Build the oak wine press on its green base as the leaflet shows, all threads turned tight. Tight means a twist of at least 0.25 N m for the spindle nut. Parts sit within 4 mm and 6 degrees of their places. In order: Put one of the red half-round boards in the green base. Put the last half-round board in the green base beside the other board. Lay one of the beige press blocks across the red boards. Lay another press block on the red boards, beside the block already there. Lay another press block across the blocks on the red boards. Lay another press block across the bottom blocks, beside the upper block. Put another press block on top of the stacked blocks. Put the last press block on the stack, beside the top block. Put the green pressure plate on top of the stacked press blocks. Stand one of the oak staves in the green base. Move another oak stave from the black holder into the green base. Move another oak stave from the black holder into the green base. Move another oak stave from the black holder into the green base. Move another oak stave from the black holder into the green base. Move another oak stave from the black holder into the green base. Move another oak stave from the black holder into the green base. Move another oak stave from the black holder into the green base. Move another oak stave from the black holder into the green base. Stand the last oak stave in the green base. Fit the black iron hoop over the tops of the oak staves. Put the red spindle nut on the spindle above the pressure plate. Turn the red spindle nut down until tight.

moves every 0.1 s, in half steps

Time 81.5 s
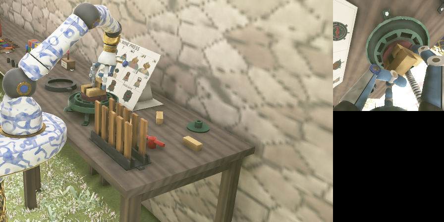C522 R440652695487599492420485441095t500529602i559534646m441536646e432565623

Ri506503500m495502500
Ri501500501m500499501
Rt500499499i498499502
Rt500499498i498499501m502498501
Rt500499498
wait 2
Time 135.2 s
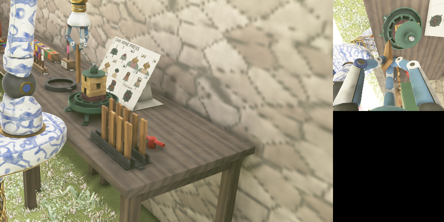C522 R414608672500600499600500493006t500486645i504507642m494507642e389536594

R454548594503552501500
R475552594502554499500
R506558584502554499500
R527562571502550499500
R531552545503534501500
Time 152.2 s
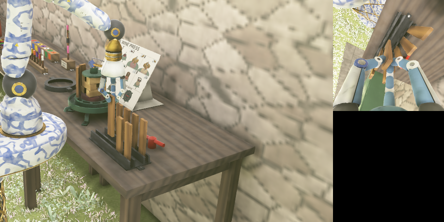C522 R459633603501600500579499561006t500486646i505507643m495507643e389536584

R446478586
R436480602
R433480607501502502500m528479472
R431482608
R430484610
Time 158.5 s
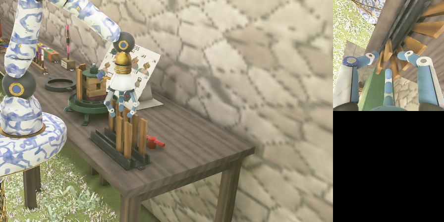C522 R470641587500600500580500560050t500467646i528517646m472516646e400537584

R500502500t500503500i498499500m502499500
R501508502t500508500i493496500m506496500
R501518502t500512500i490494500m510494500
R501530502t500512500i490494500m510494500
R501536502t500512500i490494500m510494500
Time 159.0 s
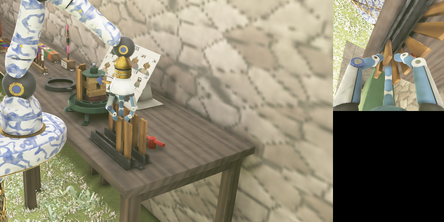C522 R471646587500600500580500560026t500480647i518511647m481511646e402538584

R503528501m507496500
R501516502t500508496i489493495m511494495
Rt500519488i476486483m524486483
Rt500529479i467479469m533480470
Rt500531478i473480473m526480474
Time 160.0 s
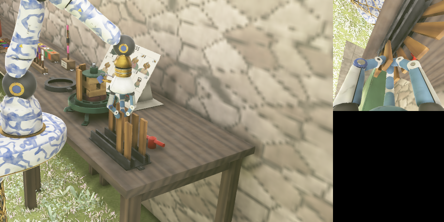C522 R471642587501600500580500560006t500486645i505508642m495508642e402538584

R502454499
R499468498
R500484500
R500496500
R500500500499498503500
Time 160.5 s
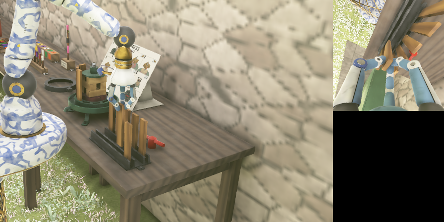C522 R471636587500600500580500561006t500486645i505508642m495508642e398537584

hold
R500500500500500500500
R499498503
R493492513
R486486528500498500500
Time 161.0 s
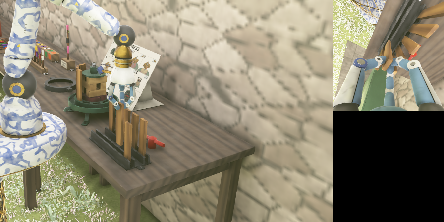C522 R470635589500600499579500561006t500486645i505508642m495508642e397537584

R469482554500492500500
R455482577500484500500
R446482595501478502500
R443484600501476502500
R442486602503476501500
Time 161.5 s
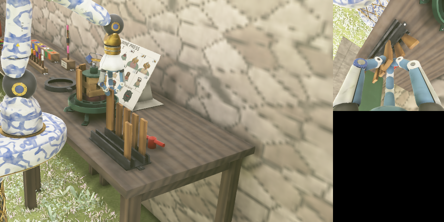C522 R456631612500600499567501574006t500486645i505508642m495508642e388536585

R442486602503476501500
R442488602501476502500
R442488602501476502500
R443486604503476501500
R442488602503476501500
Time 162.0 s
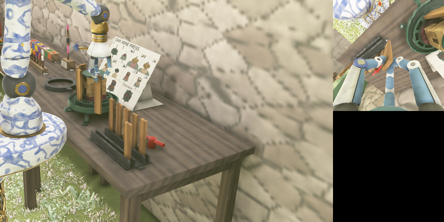C522 R440627641500600499549501587006t500486645i505508642m495508642e386536587

R443488604503476501500
R442490602503476501500
R445494599503478501500
R451496591503480501500
R465502568503488501500
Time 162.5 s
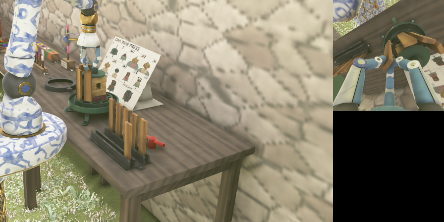C522 R426625667500600499531501595006t500486645i505508642m495508642e393537596

R480506542
R491506519
R497502505
hold
hold
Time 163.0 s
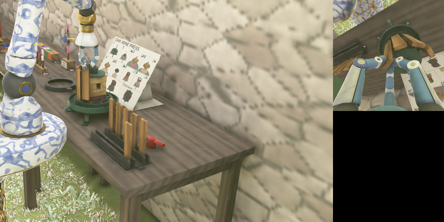C522 R424626670499600500530500595006t500486645i505508642m495508642e395538599

R503506501
R504514501500498500500
R502516499
R499514498
R500512500
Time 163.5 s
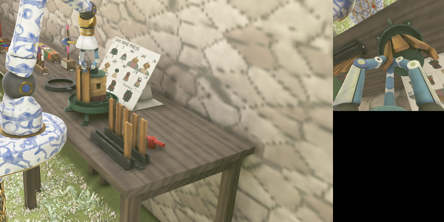C522 R424630670499600500529500596006t500486645i505508642m495508642e396538600

R502512499
hold
R500502500
hold
hold
R500508500
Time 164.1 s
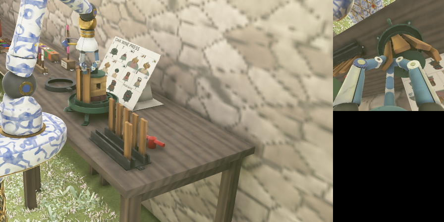C522 R424631670499600500529500596006t500486645i505508642m495508642e397539600

R499518498
R500520500
R500514500
R500506500
hold
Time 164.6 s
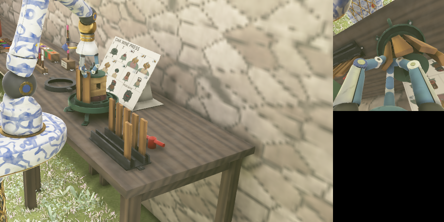C522 R424635670499600500529500596006t500486645i505508642m495508642e398539601

hold
R500502500t500523486i478484481m521484482
Rt500508496i492494495m508494495
Rt500499500i501500500m499500500
R500496500t500499500i501500500m499501500
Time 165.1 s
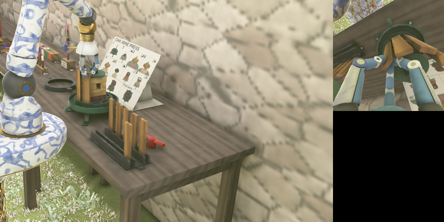C522 R424635670499600500529500596009t500484645i507509643m494509642e398539602

R500490500t500499500i501501500m499501500
R501482497t500499499i501501499m499501499
R505466490t500495500i506503501m494502501
R512454477500502500500t500486501i514505503m486505503
R529462445500508500500t500485501i517506503m482506503
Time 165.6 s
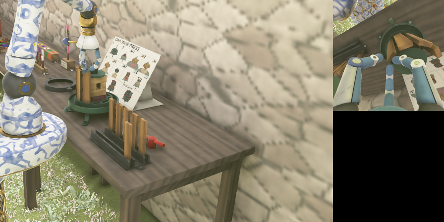C522 R426627667499600500531500595029t500474646i516512645m484512644e395538598

R548478413500514500500t500490501i514505503m485505503
R558492398498518501500i509503501
R559500393498520501500m495502501
R559504395498522501500i503501500
R559508395497522499500
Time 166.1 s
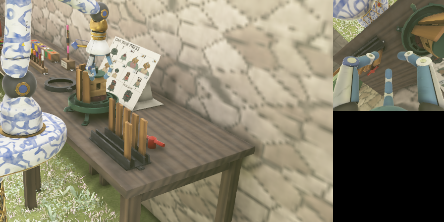C522 R442626639499600501547500588050t500467647i528517646m472517646e386536587

R561512395497522499500
R561514395497522499500
R562516397497522499500
R562518397497522499500
R562520399497522499500
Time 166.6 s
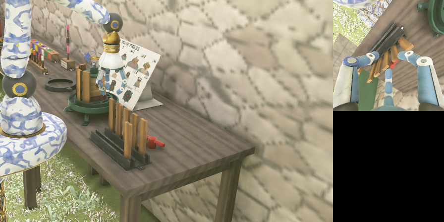C522 R458630610499600501564500576050t500467647i528517646m472517646e388536585

R562522399497522499500
R562524397499520498500
R562526397499520498500
R561526401497520499500
R556526411497518499500
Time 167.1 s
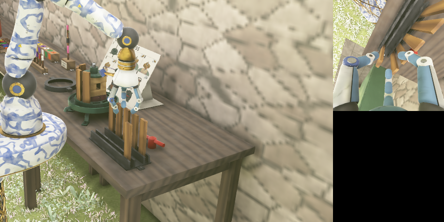C522 R475637583499600501578500563050t500467647i528517646m472517646e401538584

R539524437497512499500e546510487
R523520461
R511512482
hold
hold
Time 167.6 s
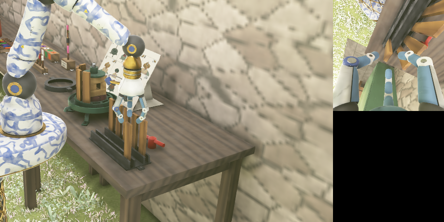C522 R479640575500600500580500560050t500467647i528517646m472517646e408539582

hold
R501508502500498500500t500503500i498499500m502499500
R501518504t500509500i493496500m507496500
R501530504500498500500t500512500i490494500m510494500
R501536502500496500500t500512500i490494500m510494500
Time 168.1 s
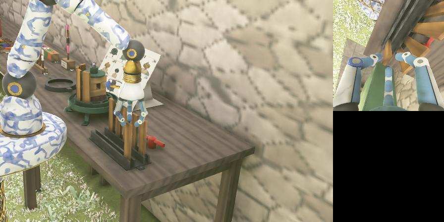C522 R479645576500600500579500561033t500477647i521513647m479513647e410540582

R501528502t500512500i490494500m510494500
R498516501t500505500i491494500m509494500
Rt500505500i496497500m504497500
Rt500500499i496497500m499500500
Rt500515493i486491491m514491491
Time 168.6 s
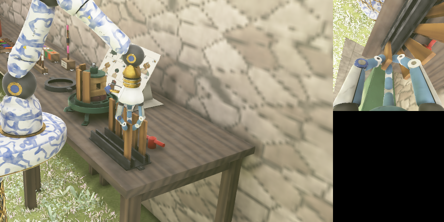C522 R479648576500600500578500562017t500483647i513508647m486509647e412541582

Rt500525485i473483479m528483479
R500490500t500531479i469480471m533479471
R502476499t500531479i476480477m524480477
R502456499
R500446500t500531479i477479477m523479477
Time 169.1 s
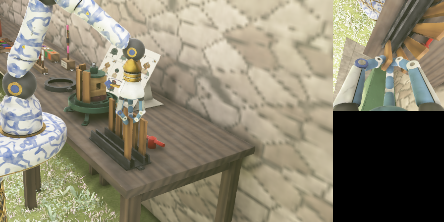C522 R479642576500600500578500562006t500486646i505507643m495507643e409540582

R500452500i477478477m523478477
R500470500t500530480i474481475m526481475
R500484500
Ri474480474m527480474
R500500500
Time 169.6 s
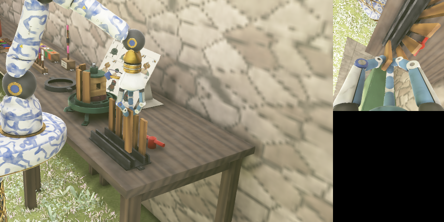C522 R479636576500600500578500562006t500486646i505508643m495508643e406539582

hold
Rm526480474
hold
R495496506
R486490517
R472484536500490500500
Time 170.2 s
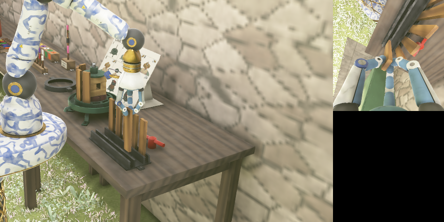C522 R478635578500600500578500562006t500486646i505508643m495508643e404538582

R454480561500476500500
R439482578500466500500
R433484588500460500500
R437486593501458502500
R440488596501458502500
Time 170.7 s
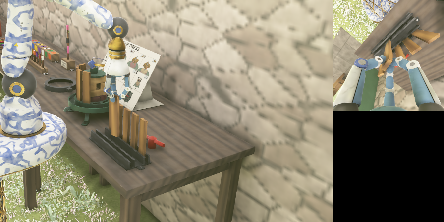C522 R462631599501600499555500583006t500486646i505508643m495507643e389536584

R441488598501458502500
R443488600501458502500
R448488602501458502500
R452490606501458502500
R454490607503458501500
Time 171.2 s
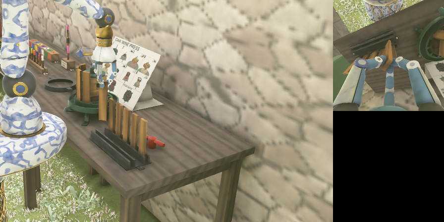C522 R448628626501600498519502598006t500486646i505508643m495507643e384535585

R458490608503458501500
R463490608501458502500
R466492611501460502500
R470494610503462501500
R472496605503462501500
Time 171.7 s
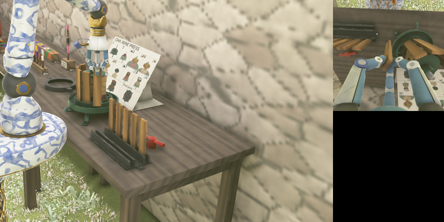C522 R437625656501600498481502598006t500486646i505508643m495507643e393537594

R482500588503472501500
R490506560503486501500
R496506533502496499500
R498502513
hold
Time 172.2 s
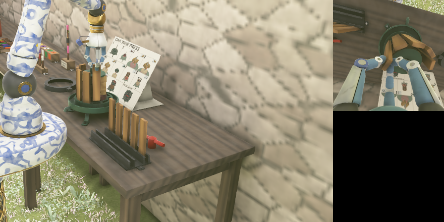C522 R434626670501600498468502595006t500486646i505508643m495507643e400539601

hold
hold
R502508499
R502516499
R502516499
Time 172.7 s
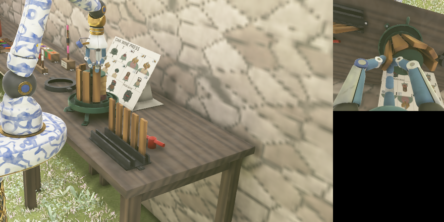C522 R434628670501600499468501595006t500486646i505508643m495507643e401540602

R502514499
R500512500
R500512500
hold
hold
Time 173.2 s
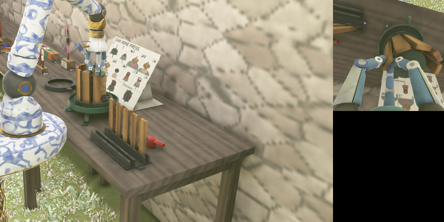C522 R435631670501600499468501595006t500486646i505508643m495507643e402540602

hold
R500508500
R500518500
R500520500
R500514500
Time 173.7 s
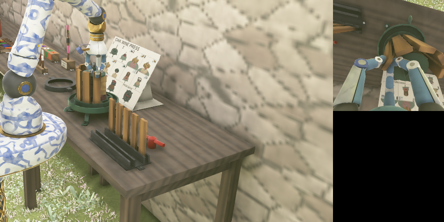C522 R435635671501600499468501595006t500486646i505508643m495507643e403540603

hold
R499502498
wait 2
R500500500t500523486i479484482m521484482
R500502500t500508496i492494495m508494495
R500500500t500499500i501500500m499500500
R500496500t500499500i501501500m499501500
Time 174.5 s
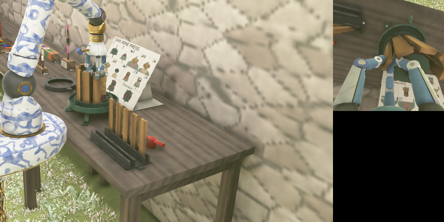C522 R435635670501600499468501595008t500484646i506508644m494508644e403540603

R500492500t500499500i501501500m499501500
R500484500t500499499i501501499m499501499
R503466495t500495499i506502500m494502500
R508452487500506500500t500488500i513505502m487505502
R521462462500530500500t500485501i518507503m482507503
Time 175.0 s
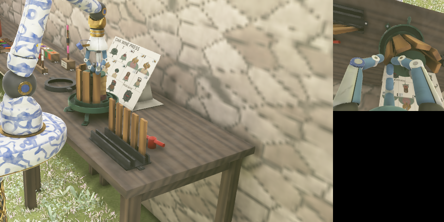C522 R435628669501600499469501595022t500477646i513511644m487511644e400539601

R535482439500554500500t500490500i515505502m485506502
R541498430500564500500t500495500m490503501
R541508430500566500500i505501501
R539516431500568500500
R541522430500568500500
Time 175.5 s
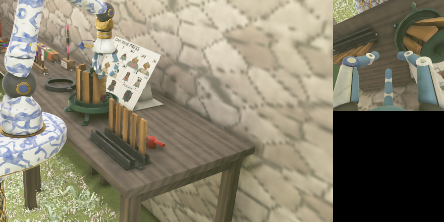C522 R446628651500600500527500596049t500467647i528516647m472516646e396537594

R542528432500566500500
R542532432500564500500
R538534434499560498500
R534536441497554499500
R525534459498534501500
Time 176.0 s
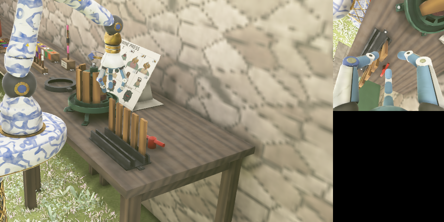C522 R456637633500600500576500565050t500467647i528516647m472516646e398537591

R516528476500514500500
R505516490
R501504497
hold
hold
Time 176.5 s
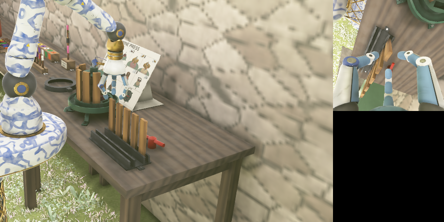C522 R458641630500600500580500560050t500467647i528516647m472516646e400538592

hold
hold
hold
hold
R498508501t500502500i498499499m501500500
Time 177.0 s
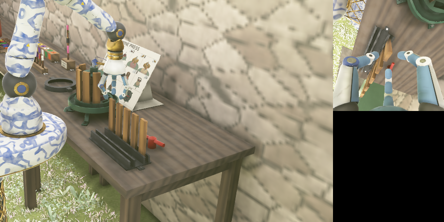C522 R458641630500600500580500560050t500467647i528516647m472516646e400538592

R499518503t500507500i493496499m505497500
R501528504t500512500i489494500m510494500
R501536502t500512500i490494500m510494500
R498528501t500512500i490494500m510494500
R498514501t500510500m510494500
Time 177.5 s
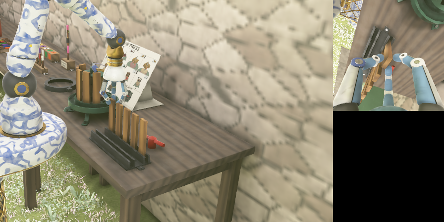C522 R458648630500600500580500560023t500481647i517510647m482510646e403539594

R500506500t500505500m504498500
R500502500t500499500i500500499m505497500
Rt500508496i491494495m508494495
R500498500t500521489i478486485m521486485
R500490500t500531480i468480473m530481473
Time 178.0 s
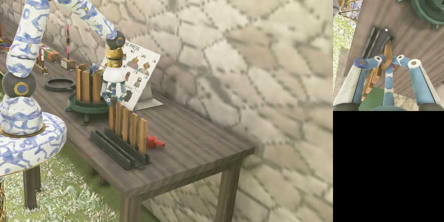C522 R458649630500600500580500560009t500485647i508507644m493507644e403539594

R500476500t500533477i472479474m527479474
R500458500i476480477m524480476
R500446500t500530479i474481474m526481474
R500452500t500530480
R502468499
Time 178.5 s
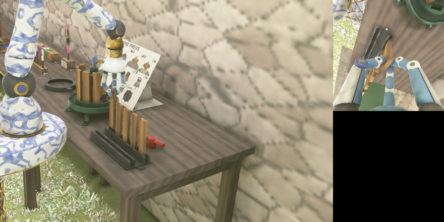C522 R458638631500600500580500560006t500486646i505508643m495508643e398537591

R502486499t500531479i473480473m527480473
R500496500
hold
Rt500530479
R500496500i474480474
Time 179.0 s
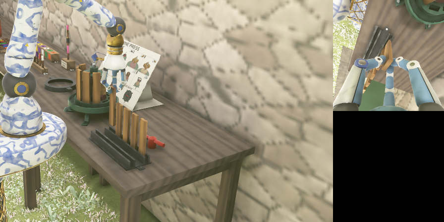C522 R458636630500600500580500560006t500486646i505508643m495508643e397537591

R500484500500506500500
R500466500500514500500
R500440500500530500500t500531479i473480473
R502416499500546500500
R502406499500556500500
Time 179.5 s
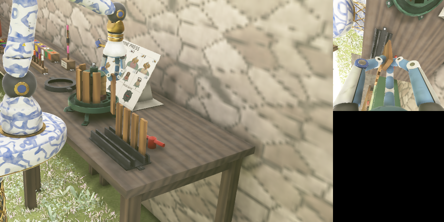C522 R458621630500600500593500536006t500486646i505508643m495508643e393536589

R500404500500562500500
R501404502498564501500
R501404502499564503500
R501406502501560502500t500530479
R500410500500552500500
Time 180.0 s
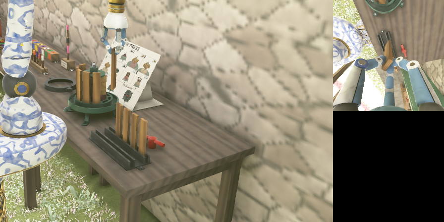C522 R458595630500600501598500479006t500486646i505508643m495508643e389536587

R500430500500536500500
R503456501501520502500
R502478499499510503500t500531479
hold
hold
hold
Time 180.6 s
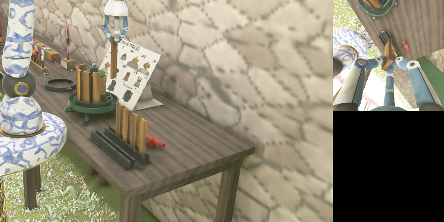C522 R458586630499600500594501466006t500486646i505508643m495508643e391536588

hold
hold
Rt500530479 B500505500
B500515500
B500526501
R497500505 B500534501
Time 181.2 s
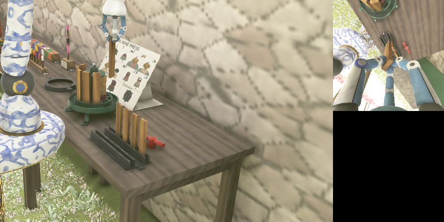C522 R455586635499600500594501466006t500486646i505508643m495508643e387536592

Rt500531479 B501540501
B501544501
B500545501
B500543501
B500538501
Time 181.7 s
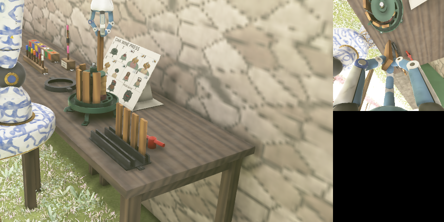C522 R440586655499600500594501466006t500486646i505508643m495508643e373536611

B501531500
Rt500530479 B501522500
B500511500
hold
R501500497502500499500
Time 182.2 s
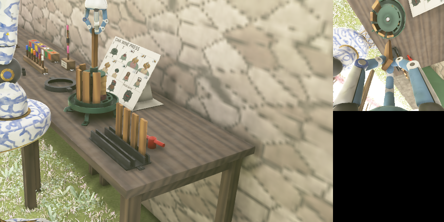C522 R434586663499600500594501466006t500486646i505508643m495508643e367536619

Rt500531479
hold
hold
R499498498
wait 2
R501498502t500530479
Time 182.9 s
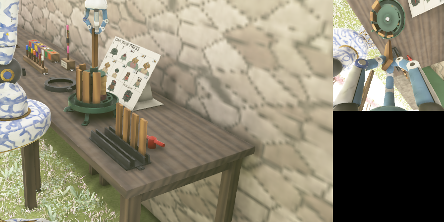C522 R435586663500600501594501466006t500486646i505508643m495508643e367536619

R497490511500502500500
R493482525500506500500
R488480554500518500500
R486482582500532500500t500531479
R483494600500542500500
